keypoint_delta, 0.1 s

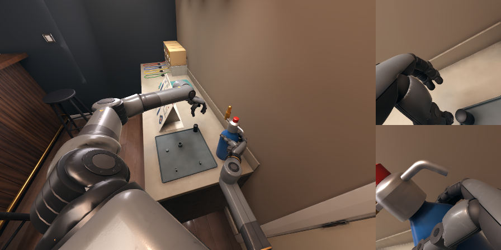R 236 514 443, -21 20 96, 98 -1 22, 80, tips 28 -7 124, 27 85 125, 6 94 125, -17 93 121. L 68 510 635, 1 100 -2, -87 0 -49, 52, tips 17 -12 124, 27 -81 125, 6 -81 125, -13 -40 66. Base. Head 36 44. Camera 691, 0 70 72, 100 0 0

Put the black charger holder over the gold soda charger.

R502514502515504502487506495t492541501i498473496m500485499r501493501 L494551511499500490492501515t500500500i500500500m500500500r500500500 E500500
